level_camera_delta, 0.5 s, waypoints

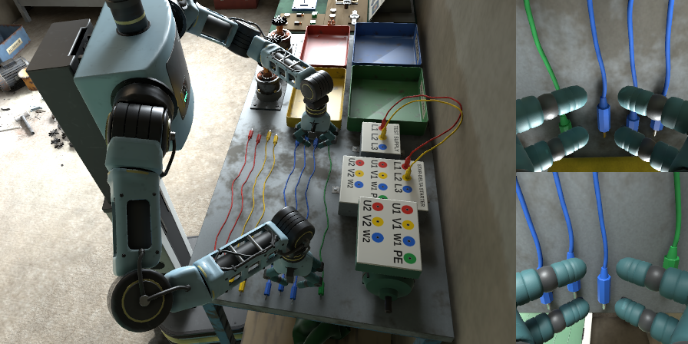R 6 869 422, 0 100 1, 98 1 -20, 20, tips 19 -18 109, 19 18 109, -19 18 109, -19 -18 109. L 98 867 865, 0 100 0, -97 0 24, 20, tips 19 19 109, 19 -18 109, -19 -18 109, -19 18 109. Base. Camera 894, -7 75 66, 100 9 0

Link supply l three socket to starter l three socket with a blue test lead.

R507534498499501501501t500500501i500500500m500500500r500499500 L501535504500495500500t500500500i500500500m500500500r500500500 B500500500
